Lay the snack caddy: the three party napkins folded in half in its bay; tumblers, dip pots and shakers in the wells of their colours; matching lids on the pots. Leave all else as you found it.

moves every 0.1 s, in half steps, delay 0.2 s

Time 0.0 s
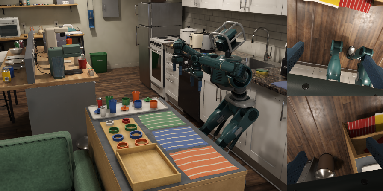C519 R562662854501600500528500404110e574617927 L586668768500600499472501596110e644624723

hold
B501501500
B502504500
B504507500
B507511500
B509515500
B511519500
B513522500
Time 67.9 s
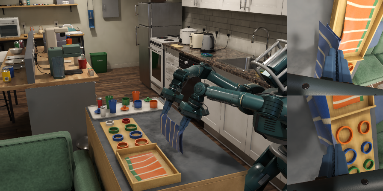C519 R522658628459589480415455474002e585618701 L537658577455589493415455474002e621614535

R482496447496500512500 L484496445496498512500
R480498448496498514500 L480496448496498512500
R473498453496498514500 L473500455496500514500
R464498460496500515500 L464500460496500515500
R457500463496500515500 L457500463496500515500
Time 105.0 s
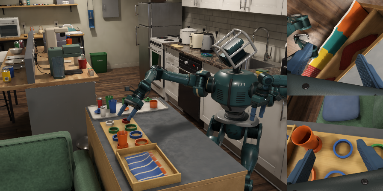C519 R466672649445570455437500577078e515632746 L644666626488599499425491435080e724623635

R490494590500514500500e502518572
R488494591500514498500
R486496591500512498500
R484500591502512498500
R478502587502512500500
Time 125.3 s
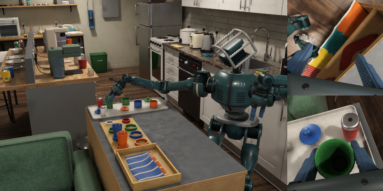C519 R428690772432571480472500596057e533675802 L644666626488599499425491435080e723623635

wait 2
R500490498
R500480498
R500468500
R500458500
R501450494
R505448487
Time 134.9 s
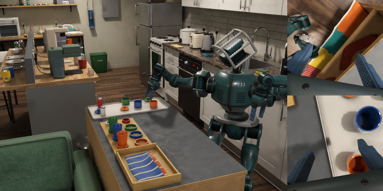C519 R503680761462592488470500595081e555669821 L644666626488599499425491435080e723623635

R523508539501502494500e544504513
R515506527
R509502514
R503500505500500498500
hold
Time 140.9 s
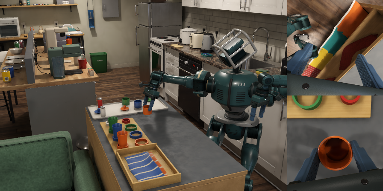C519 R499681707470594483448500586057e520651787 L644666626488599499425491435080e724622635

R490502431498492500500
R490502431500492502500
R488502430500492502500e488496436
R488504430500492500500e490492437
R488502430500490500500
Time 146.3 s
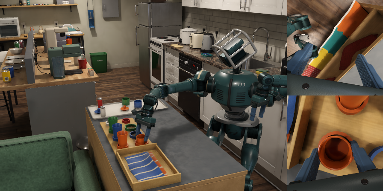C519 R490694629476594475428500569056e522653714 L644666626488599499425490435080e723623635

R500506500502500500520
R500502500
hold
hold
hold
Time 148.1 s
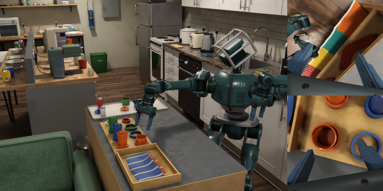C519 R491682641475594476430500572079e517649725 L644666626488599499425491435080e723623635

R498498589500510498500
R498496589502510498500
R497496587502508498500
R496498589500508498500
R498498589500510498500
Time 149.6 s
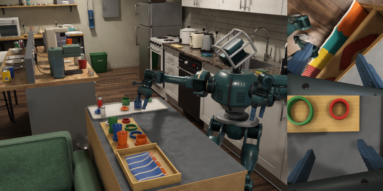C519 R488679715469594483452500588079e522652792 L644666626488599499425491435080e723623635

R488504587500510498500e545506558
R488504587500510500500e550508553
R490504590502508500500e550512547
R490504590502508500500
R488506589500510500500
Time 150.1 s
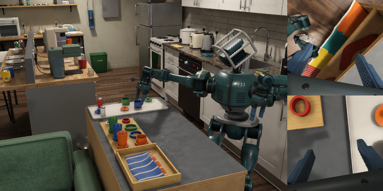C519 R486680739468594486460501592079e535654809 L644666626488599499425491435080e723623635

R488506587500510500500
R491504586500510500500e543510527
R491502576500508500500e536512522
R492504562500506500500e529508516
R495504546
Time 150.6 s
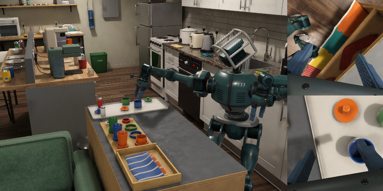C519 R483681761467594488467500594079e549657819 L644666626488599499425491435080e724622635

R498502532502504500500
R498500518
hold
hold
hold
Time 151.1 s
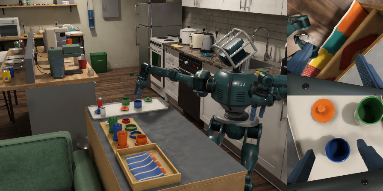C519 R482682774467594490472500596079e555658822 L644666626488599499425491435080e724622635

R500506500
R500514500
R502520500
R504526501
R504532501
R504536501500500500497e509510504
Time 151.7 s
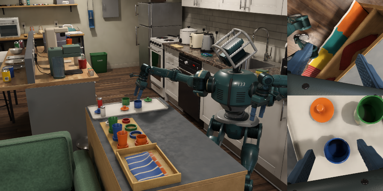C519 R482684774467594491472500596079e555658822 L644666626488599499425491435080e724622635

R504534501e511516504
R502530500
R500522498
R502516500
hold
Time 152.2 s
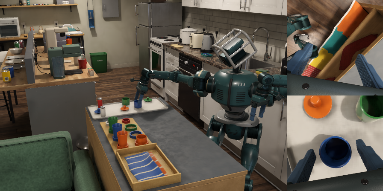C519 R483693775467594491472500596076e558660823 L644666626488599499425490435080e724622635

hold
R500500500
hold
R500500500500500500494
hold
R500500500500500500494
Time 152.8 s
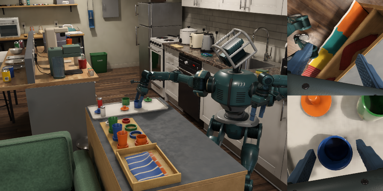C519 R483695775467594491472500596076e559661824 L644666626488599499425491435080e724622635

hold
R500500500500500500494
hold
R500500500500500500494
hold
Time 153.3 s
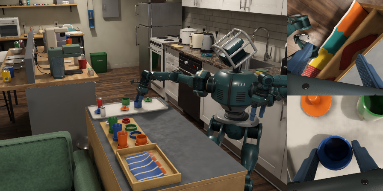C519 R483695775467594491472500596059e559661824 L644666626488599499425491435080e724622635

hold
hold
R500490500500500500494
R500480500
R500468498
R501460496
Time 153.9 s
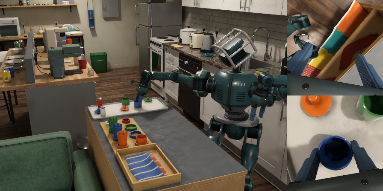C519 R483695775467594491472500596057e559660824 L644666626488599499425491435080e724622635

R500456490
R500458478498498500500
R502470462498496500500e472498486
R502484447500494500500e467498483
R502492437502494500500e463494480
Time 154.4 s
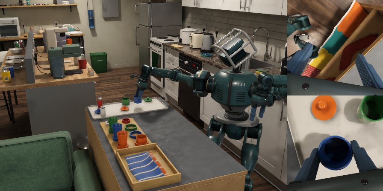C519 R483684772467594490471500596057e555658822 L644666626488599499425491435080e724622635

R503494433500494500500
R501494433500492500500
R501494435500492500500
R501496435500494500500
R501496433498494500500
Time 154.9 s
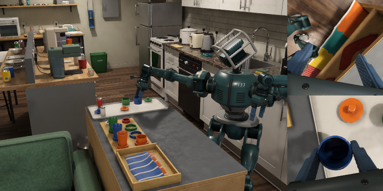C519 R484682756468594488465500594057e545656816 L644666626488599499425490435080e723623635

R501498433498492500500
R499500434500492500500
R499500434500492500500
R497500434500492500500
R497500434500492502500
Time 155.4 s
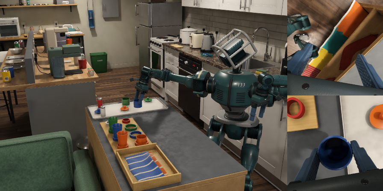C519 R484681737469594486459500591057e534653807 L644666626488599499425491435080e723623635

R497502434500492502500
R499502434500494500500
R499502434500494500500
R499502434500492500500
R499500434500492500500
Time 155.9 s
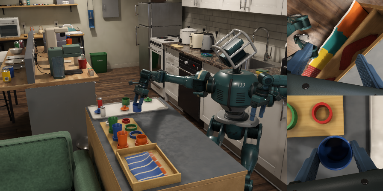C519 R483681719470594484453500588057e524652795 L644666626488599499425491435080e723623635

R497500434500492502500
R497500434498492502500
R499500434498492500500e482494447
R499502434500492500500e483490443 Le500496500
R497502434500492502500
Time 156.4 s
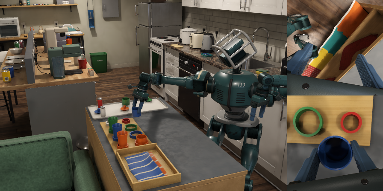C519 R482682701471594482446500584057e516652780 L644666626488599499425491435080e723623635

R497500434500492502500
R499500434500492500500
R499502434500492500500
R501504435500494500500
R501506437500494502500
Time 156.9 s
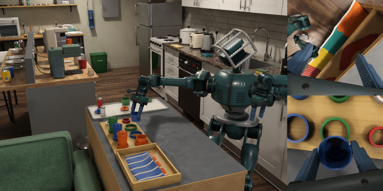C519 R481683683473594480440500580057e512651764 L644666626488599499425491435080e724622635

R502506441500494502500
R503508445
R504508452500496500500
R502508458
R501508464498498500500
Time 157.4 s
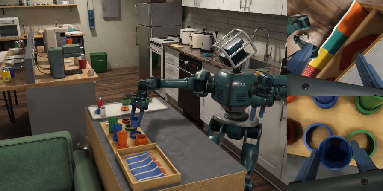C519 R481684667473594478436500577057e512651748 L644666626488599499425491435080e724622635

R502510470498498502500
R502510478500498502500
R502510482
R500508488
R500508492
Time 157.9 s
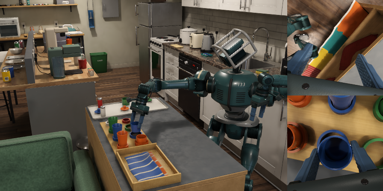C519 R482687657474594477434500575057e513652740 L644666626488599499425491435080e724622635

hold
hold
hold
R500502500
R500504500
R500508500
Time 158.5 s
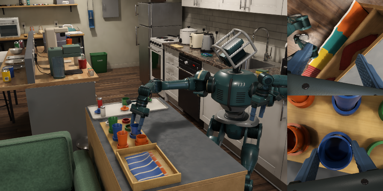C519 R482689654474594477434500575057e513652738 L644666626488599499425491435080e724622635

R500512500
R500514500
R500512500
R500512500
R500512500
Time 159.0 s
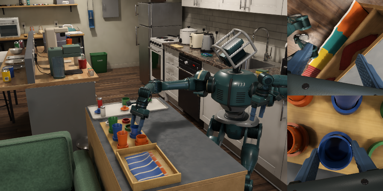C519 R482692654474594477434500575057e513653738 L644666626488599499425491435080e724622635

R500510500
R500508500
hold
hold
R500502500500500500519
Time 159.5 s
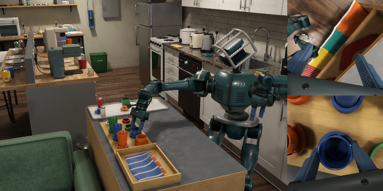C519 R482694654474594477434500575057e513654738 L644666626488599499425491435080e724622635

R500500500
hold
hold
hold
hold
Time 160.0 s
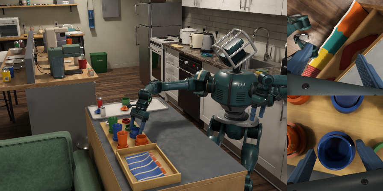C519 R482695654474594477434500575074e513654738 L644666626488599499425491435080e724622635

hold
R502488502
R503474505500500500503
R504460509e501478506
R505454517
R501454535500504498500
R497462555500508498500
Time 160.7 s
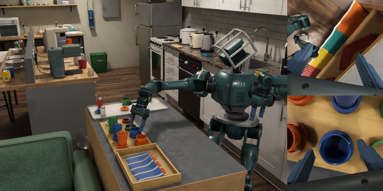C519 R482689655474594477434500575079e513652739 L644666626488599499425491435080e723623635

R489478573500510500500
R485490583500510500500
R485494587500512498500
R486496589500512498500
R486496589502512500500
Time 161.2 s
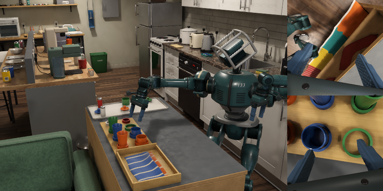C519 R481681672472594479439500580079e512650753 L644666626488599499425491435080e723623635

R484496589502512500500
R485496587500512498500
R484496589500514498500
R484496589500514500500
R484496589500512500500
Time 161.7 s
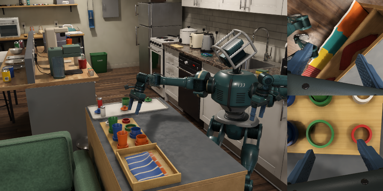C519 R477680694470594482448500585079e514651773 L644666626488599499425491435080e723623635

R484496589500512500500
R484500589500512500500
R484502589500510498500
R482504588500510498500
R480504588502512500500
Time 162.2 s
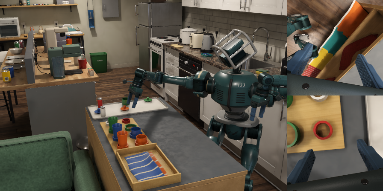C519 R473679721468594486460500592079e522653791 L644666626488599499425491435080e723623635

R480504588502512500500
R482504590500510500500
R482506588500510500500e535508540 Le500500498
R482506588500512500500e532510533
R480506588500512500500e529510528
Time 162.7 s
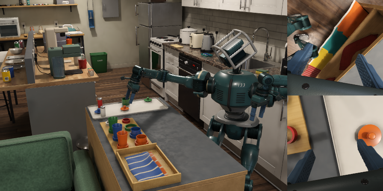C519 R468679742467594489469500595079e531653804 L644666626488599499425491435080e723623635

R480506588500512500500e527506526
R482504588500512500500
R482504588502510500500
R483504586502510500500
R485504576500510500500
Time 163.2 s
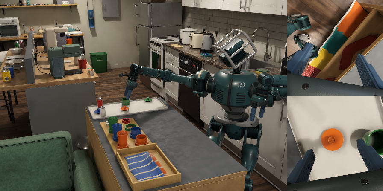C519 R463681769466594493480501598079e539655812 L644666626488599499425491435080e723623635

R487504563500508500500
R490502547500506500500e509504506
R494502531500504500500e505506503
R497500516e502506500
R499500506502502500500
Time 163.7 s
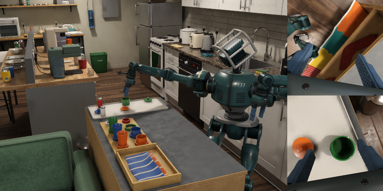C519 R460682787466594495487500599079e544655815 L644666626488599499425491435080e723623635

hold
hold
R500506498
R500512498
R502520500
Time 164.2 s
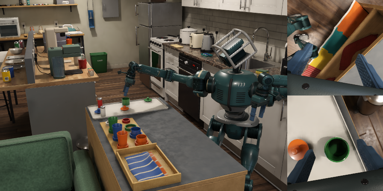C519 R459682791466594496489500599079e544656816 L644666626488599499425491435080e723623635

R504526501
R502532500
R502536498500500500497
R504534499
R504528501
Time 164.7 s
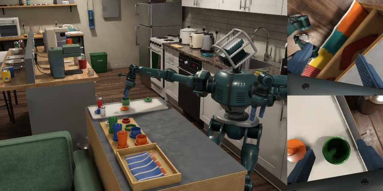C519 R459688790466594496489500599079e545657817 L644666626488599499425491435080e723623635

R502522500
R500516500
R500508500
hold
hold
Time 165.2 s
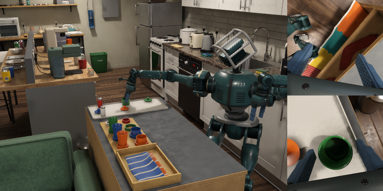C519 R460695790466594496489500599076e547658818 L644666626488599499425491435080e724623635

R500500500500500500494
hold
R500500500500500500494
hold
R500500500500500500494
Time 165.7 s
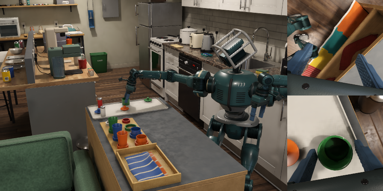C519 R460695790466594496489500599066e547658818 L644666626488599499425491435080e723623635

Re502506500
R500500500500500500494
hold
R500498500500500500494
hold
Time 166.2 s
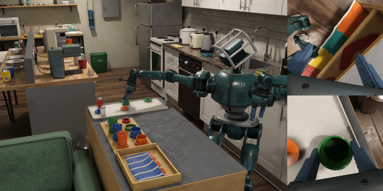C519 R460695790466594496489500599056e547658818 L644666626488599499425491435080e723623635

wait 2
R500490500
R500480500
R500470498
R500460498
R501454494500498500500
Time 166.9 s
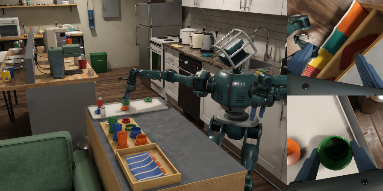C519 R460693790466594496489500599056e547658818 L644666626488599499425491435080e723623635

R503454484e487496491
R505466466500496500500e484502489
R506480450500494500500
R508490440500492500500
R511496437500492500500
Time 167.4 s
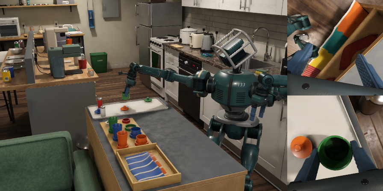C519 R461682786466594496487500599056e544656816 L644666626488599499425491435080e723623635

R511498435500492500500
R509498435498492500500
R509498435498492500500
R511498435500492500500
R509500435500490500500
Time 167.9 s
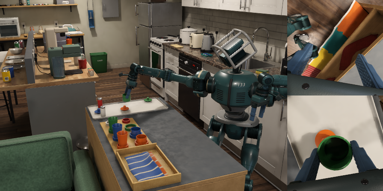C519 R463681769466594493480500598056e540655812 L644666626488599499425491435080e723623635

R507500434500490500500
R507502434500492500500e474500476
R509502435500492500500e475502474
R509500435500490500500e475498474
R509500436500490500500e475496472
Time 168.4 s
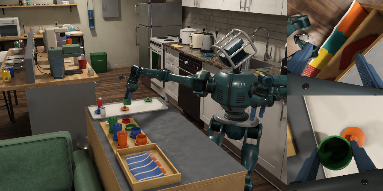C519 R465681751467594490472500596056e533654806 L644666626488599499425491435080e723623635

R507502436500492500500e474498468
R507502434500492500500
R507502434500490500500
R509502435500490500500
R509502435498492500500
